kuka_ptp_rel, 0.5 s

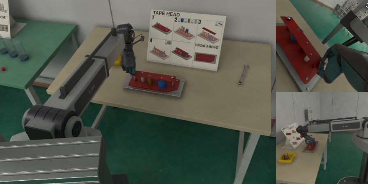R joints 18 83 209 -13 -114 159, 603 -237 82, 7 -3 -100, -100 -3 -7, 0, tips 18 36 105, 19 57 104, 7 33 70, -8 29 64, -17 31 57. Torso joints 692. Base. Camera -508 -346 1058, 70 6 -71, -1 -100 -10

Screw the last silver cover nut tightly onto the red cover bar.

PTP_REL {A1 -0.34, A2 -0.19, A3 -0.7, A4 -1.16, A5 0.30, A6 -1.89}
SET_thumb({thumb_x -1.0, thumb_y -11.9, thumb_z 8.1})
SET_index({index_x -2.3, index_y 11.1, index_z 6.3})
SET_little({little_x -1.0, little_y 0.0, little_z -0.1})
